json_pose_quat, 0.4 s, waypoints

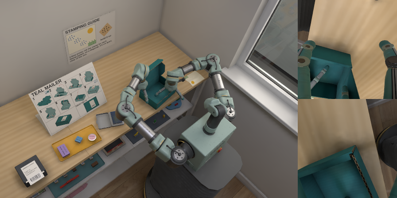R 466 -207 868, 14 -26 -96, -63 72 -29, 142, tips 0 -109 127, 94 55 129, -96 55 128. L 539 27 949, 3 -7 -100, 57 82 -4, 142, tips 0 82 147, 71 -41 147, -72 -50 144. Base. Camera -223 845 2360, 39 -47 -79, -67 -74 11
{"right": {"position": [0.466, -0.207, 0.868], "rotation": [0.019, -0.345, 0.927, -0.148], "gripper": 0.142, "thumb": [0.000, -0.109, 0.127], "index": [0.094, 0.055, 0.129], "middle": [-0.096, 0.055, 0.128]}, "left": {"position": [0.539, 0.027, 0.949], "rotation": [0.028, 0.299, 0.953, -0.031], "gripper": 0.142, "thumb": [0.000, 0.082, 0.147], "index": [0.071, -0.041, 0.147], "middle": [-0.072, -0.050, 0.144]}, "base": [0.000, 0.000, 0.000]}

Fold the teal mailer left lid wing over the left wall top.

{"right": {"position": [0.464, -0.210, 0.858], "rotation": [-0.011, -0.348, 0.921, -0.174], "index": [0.095, 0.055, 0.129], "middle": [-0.087, 0.054, 0.134]}, "left": {"position": [0.541, 0.027, 0.949], "rotation": [0.029, 0.296, 0.954, -0.030], "thumb": [0.000, 0.081, 0.147], "middle": [-0.075, -0.041, 0.145]}}
